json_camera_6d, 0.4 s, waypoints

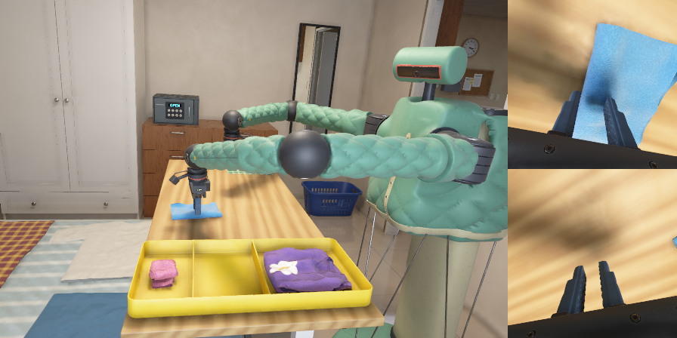R -104 -10 1541, -6 96 28, -11 27 -96, 19. L -209 147 1275, -7 92 39, -28 -39 88, 32. Base. Camera 546, 7 -96 -28
{"right": {"position": [-0.104, -0.010, 1.541], "rotation": [0.992, 0.090, -0.087, -0.108, 0.267, -0.958], "gripper": 0.019}, "left": {"position": [-0.209, 0.147, 1.275], "rotation": [-0.958, 0.050, -0.282, -0.278, -0.395, 0.875], "gripper": 0.032}, "base": [0.000, 0.000, 0.000]}

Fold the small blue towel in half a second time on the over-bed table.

{"right": {"position": [-0.104, -0.010, 1.541], "rotation": [0.992, 0.090, -0.087, -0.108, 0.268, -0.957], "gripper": 0.019}, "left": {"position": [-0.210, 0.170, 1.278], "rotation": [-0.958, 0.050, -0.282, -0.278, -0.395, 0.876], "gripper": 0.032}, "base": [0.000, 0.000, 0.000]}
